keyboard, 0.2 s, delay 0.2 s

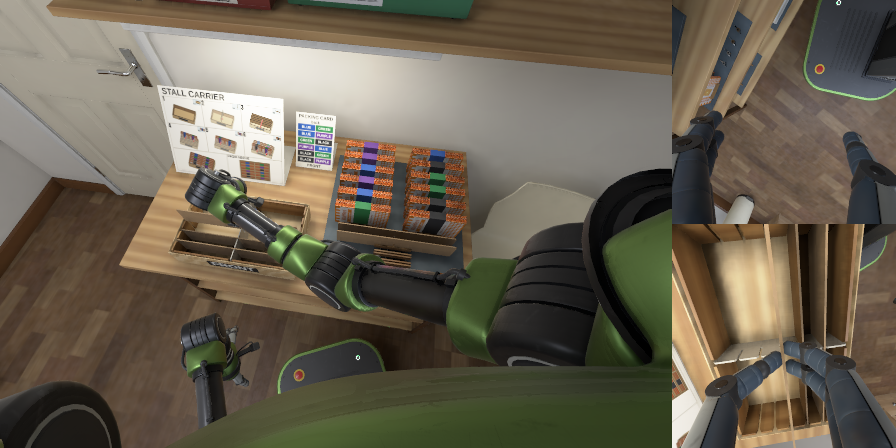R -270 764 416, -2 100 -8, -18 -9 -98, 0, tips 0 -9 144, 12 7 146, -12 7 146. L -277 918 59, -6 98 16, 35 17 -92, 126, tips 0 75 145, 12 -74 147, -12 -74 147. Base. Head -15 62. Camera 904, 0 88 47, 100 0 0

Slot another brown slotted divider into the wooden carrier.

R> d1 f1
